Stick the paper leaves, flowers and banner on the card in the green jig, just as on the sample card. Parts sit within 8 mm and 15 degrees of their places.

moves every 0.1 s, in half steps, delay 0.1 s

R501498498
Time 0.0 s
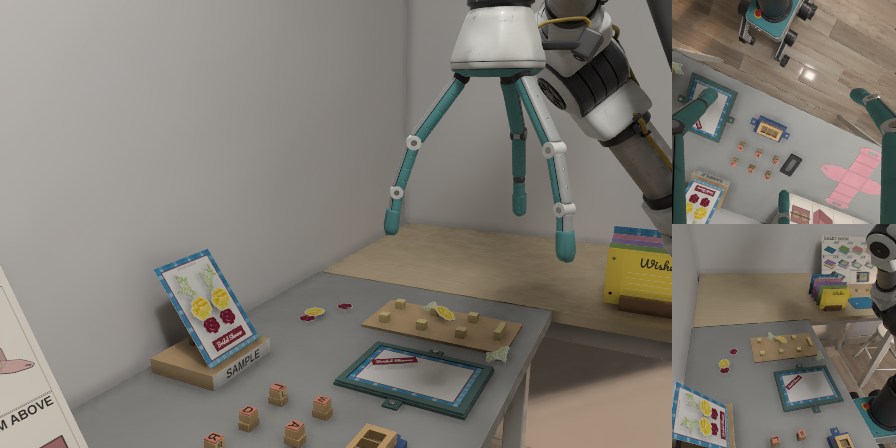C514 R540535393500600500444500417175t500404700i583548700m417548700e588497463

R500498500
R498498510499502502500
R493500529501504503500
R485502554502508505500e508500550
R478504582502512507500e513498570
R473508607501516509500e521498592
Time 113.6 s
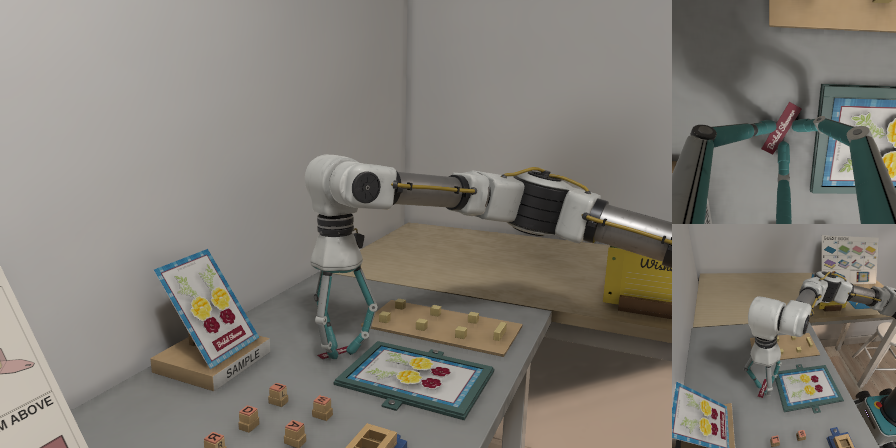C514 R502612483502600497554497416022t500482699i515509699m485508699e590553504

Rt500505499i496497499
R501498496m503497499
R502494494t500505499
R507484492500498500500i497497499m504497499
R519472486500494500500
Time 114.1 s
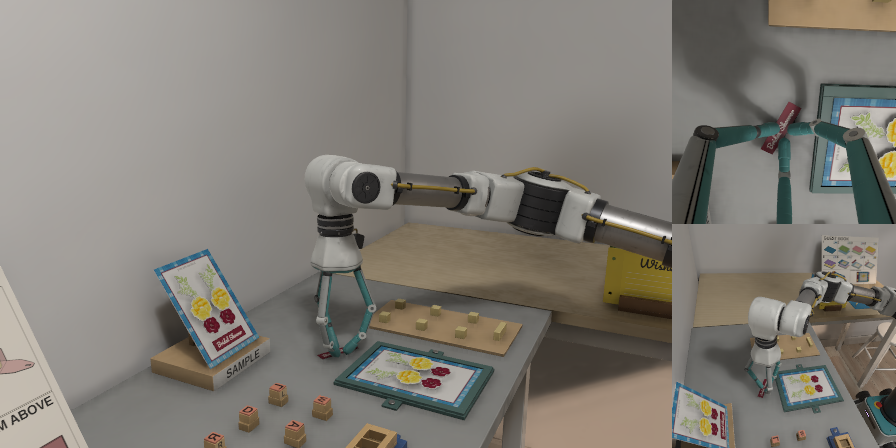C514 R502612483502600497554497416011t500487698i509506698m490506697e590553504

R553462465499484502500
R587462442501474503500e543480549
R619468422501464503500e559482564
R639474409502458501500e558484560
R650482403502454501500e556490554
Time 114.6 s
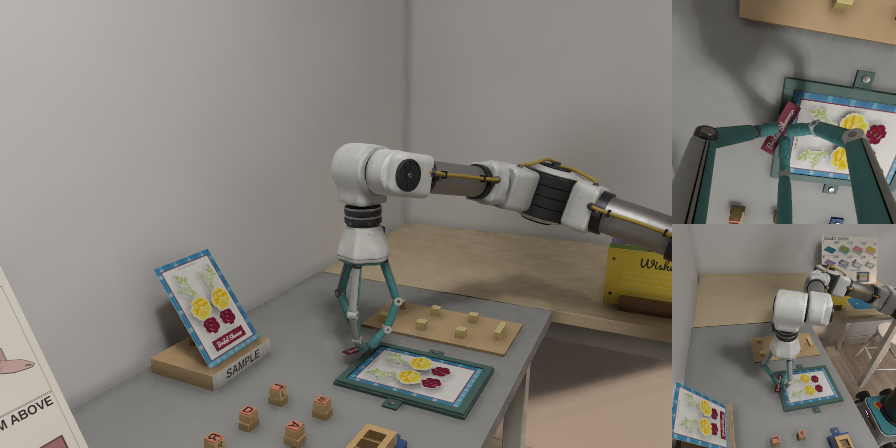C514 R515605474500600498566498425009t500487698i508506697m492506697e596550511

R651490401502454501500e549494545
R639496409502458501500e538498534
R620502420502464501500e528502526
R590506441501474498500e519504518
R559510459501482498500
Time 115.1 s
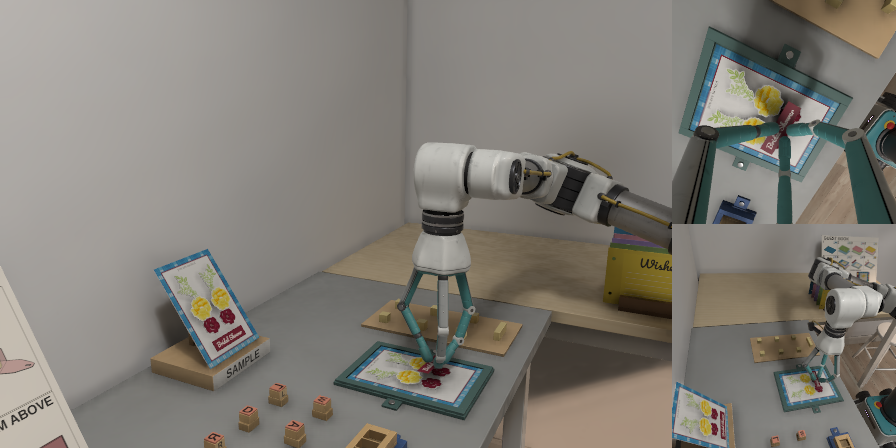C514 R541604457499600500584501446009t500487698i508506697m492506697e606548519

R533506476499490497500
R516504487
hold
hold
hold
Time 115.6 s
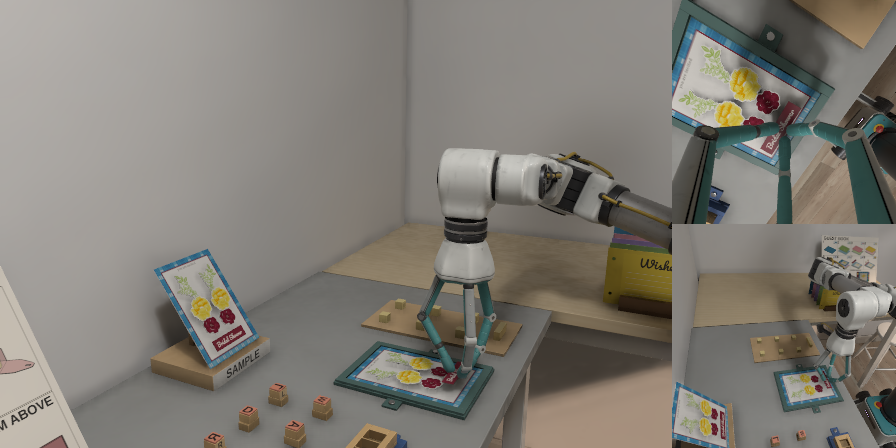C514 R547606453500600500587500451009t500487698i508506697m492506697e607548520

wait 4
R499496497
hold
hold
R501498498
hold
hold
R503506497502498501500
R506514496504498501500
R506518496
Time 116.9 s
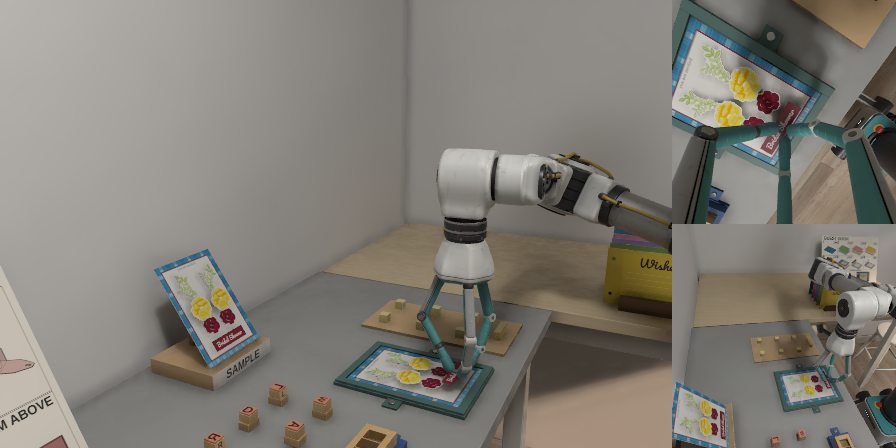C514 R547606453500600500587500451009t500487698i508506697m492506697e607548520

R504516495
R501514496
R501512496
hold
R501504498
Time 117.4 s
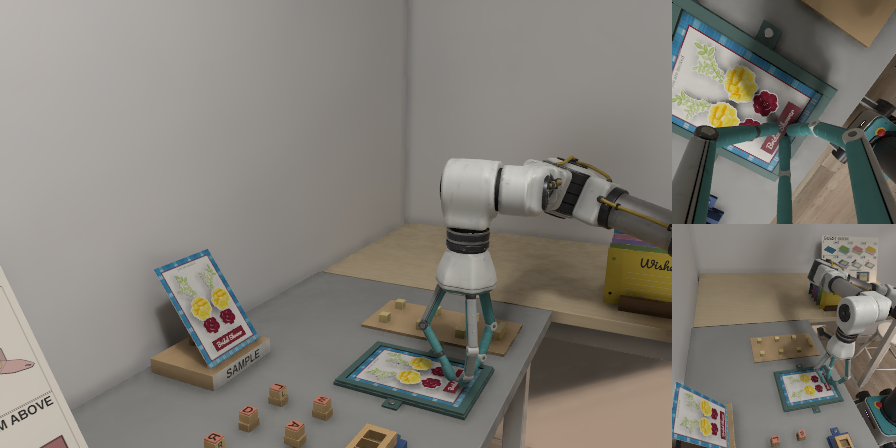C514 R547609453499600501588501452009t500487698i508506697m492506697e607550521

hold
hold
hold
hold
R501502498
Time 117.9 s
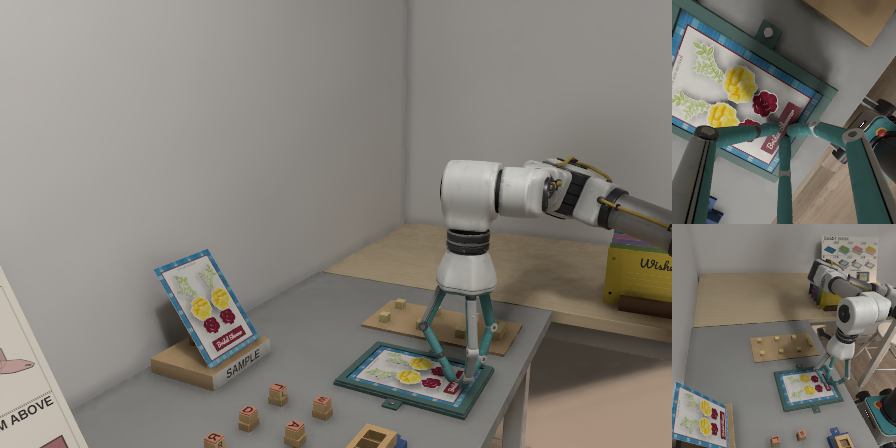C514 R547610453499600501588501452009t500487698i508506697m492506697e607550521

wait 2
Rt500502500i500498500m500498500
R501504498t500498501i504501501m496501501
Rt500493502i509504502m491504502
Rt500491502i511505502m489505502
Rt500489502i508504501
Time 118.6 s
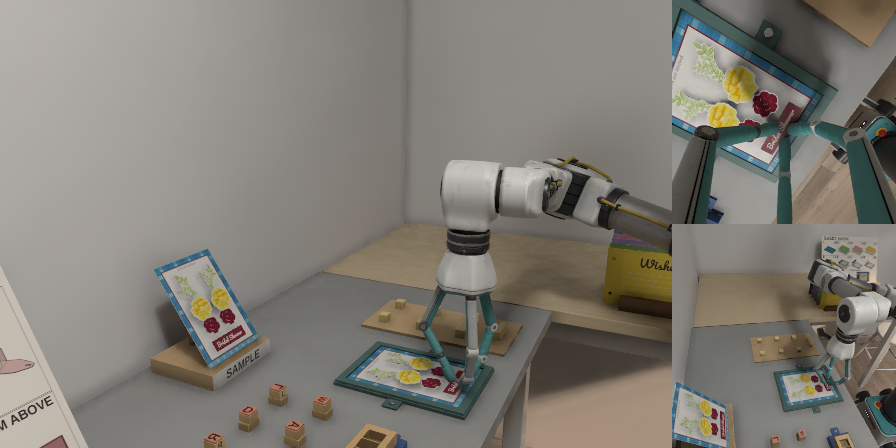C514 R547610453499600501588501452014t500487698i512508698m488507698e607550521

R499504497t500489502i505503501m495503501
Rt500489502i504502501m496502501
Rt500496501
R501502496m496501501
R501498498t500502500i498498500m502498500
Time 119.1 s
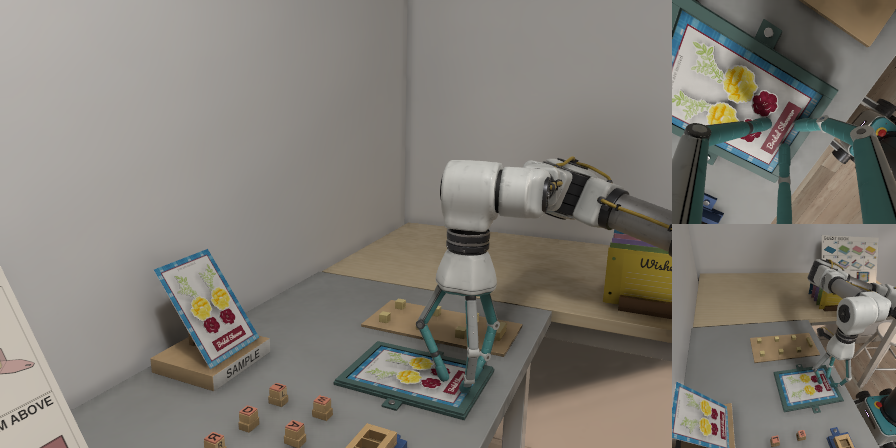C514 R547610453499600501588501452031t500476700i518511699m482511699e607550521

R501488498t500507498i492495498m508495498
R501478498498500499500
R501472498t500499500i504502501m496502501
R501478496
hold
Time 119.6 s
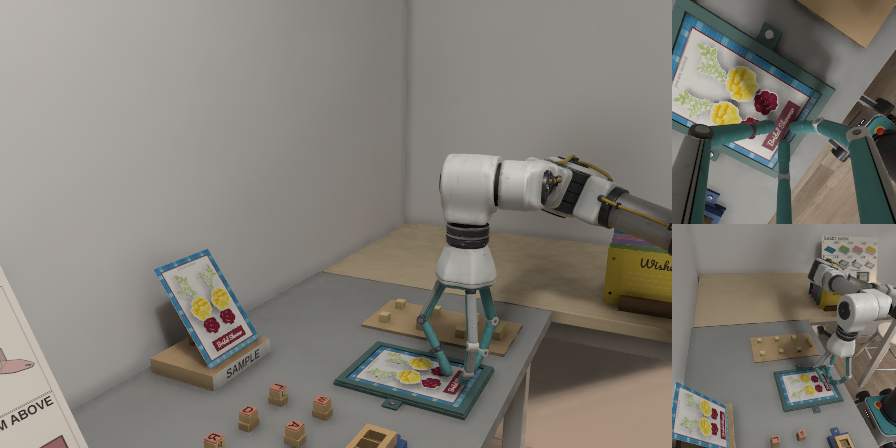C514 R547607453499600500588501452025t500480699i516509699m485509698e607549521

Rt500499501
hold
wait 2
R503498497495500491500
R507498494490500481500
R509498493485500473500
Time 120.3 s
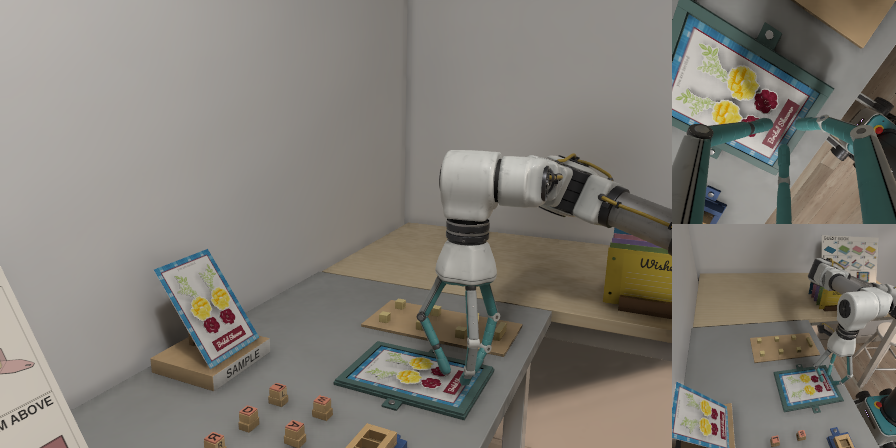C514 R547606453500600500588499452031t500477700i519511699m481511699e607549521

R510500491483500467500e484516492
R509506493486500475500
R507512494
R504512495
R501508496499500497500
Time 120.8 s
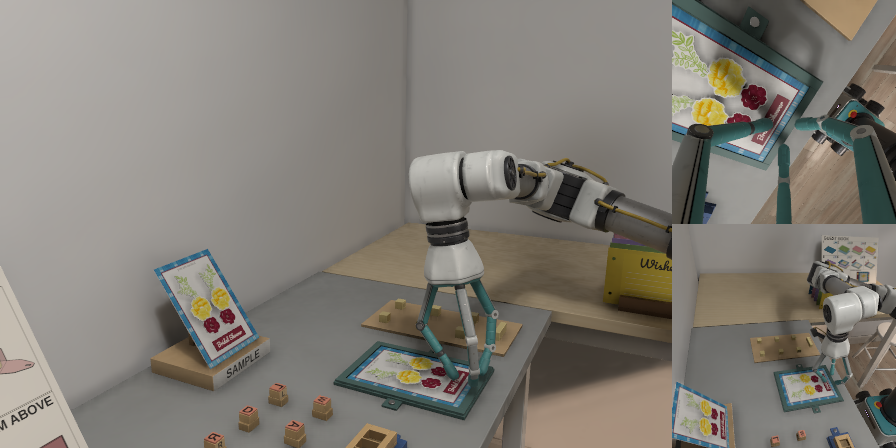C514 R550607451517598490586480453031t500477700i519511699m481511699e604551519

hold
hold
hold
R501494496
R499488502e501492498
R482484529e511472500
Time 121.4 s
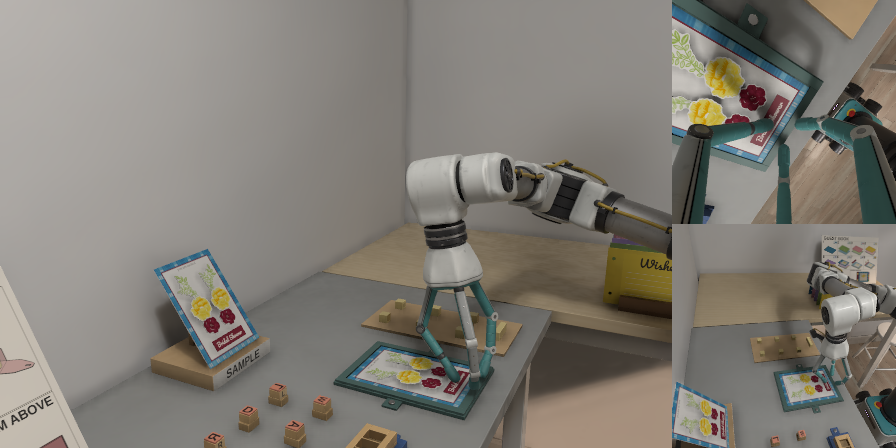C514 R550608451518598490586479453031t500478699i519511699m481511699e604552519

R463486556e514474503
R463498556e509486504
R477514536
R490516515
R499508504
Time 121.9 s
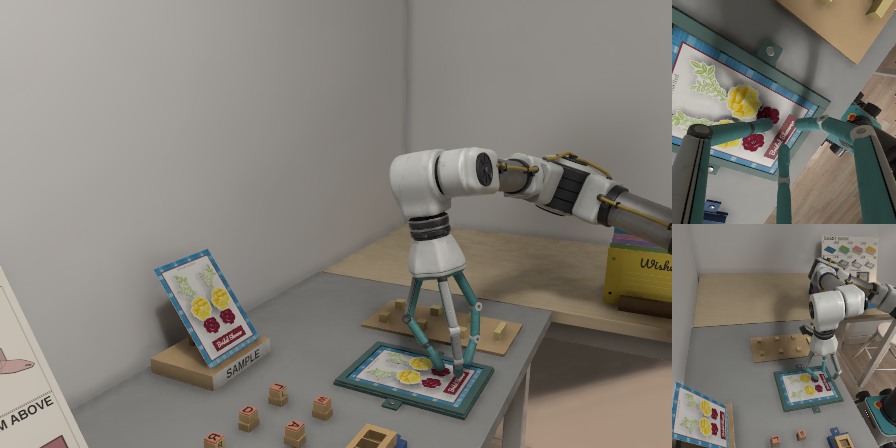C514 R545607459518598489586479453031t500478700i519511699m481511699e606548520

R500492500
R497484503
R476482518
R457486532
R458500531
